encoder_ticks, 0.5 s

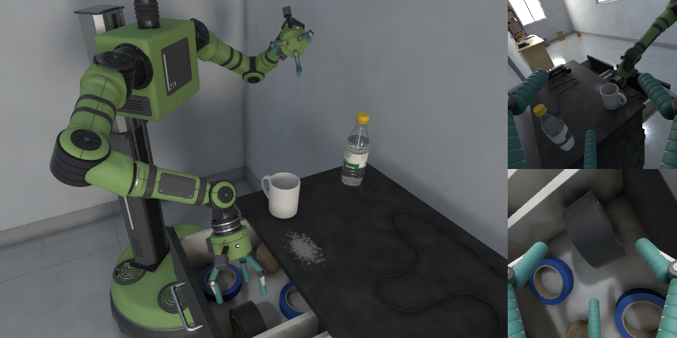R joints 69 70 -100 105 -140 63 100, 483 -432 126, 37 -34 -86, -71 -71 -2, 100. L joints 35 45 -9 120 -69 60 -17, 451 94 507, 25 -96 -11, -94 -26 21, 102. Torso joints 673. Camera 668 -919 793, -27 80 -55, 95 32 0
2836,2844,908,3237,460,2768,3183,100,2446,2561,1944,3413,1265,2733,1853,102,673

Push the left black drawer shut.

2855,3177,952,3412,618,2563,2984,19,2446,2561,1944,3412,1265,2733,1853,102,673
